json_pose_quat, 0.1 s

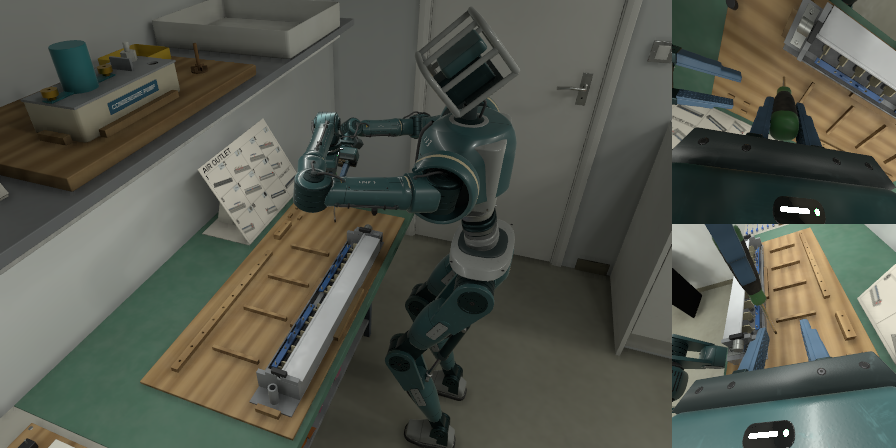R 440 -19 1016, 0 87 -50, 100 0 0, 44. L 402 70 1061, 2 -11 -99, -25 96 -11, 29. Base. Camera -116 1262 1828, 32 -75 -58, -93 -37 -3
{"right": {"position": [0.440, -0.019, 1.016], "rotation": [0.356, -0.612, -0.612, -0.353], "gripper": 0.044}, "left": {"position": [0.402, 0.070, 1.061], "rotation": [0.001, -0.126, 0.990, -0.058], "gripper": 0.029}, "base": [0.000, 0.000, 0.000]}

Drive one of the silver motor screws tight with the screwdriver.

{"left": {"position": [0.348, 0.058, 1.076], "rotation": [-0.003, -0.226, 0.974, -0.001], "gripper": 0.000}}
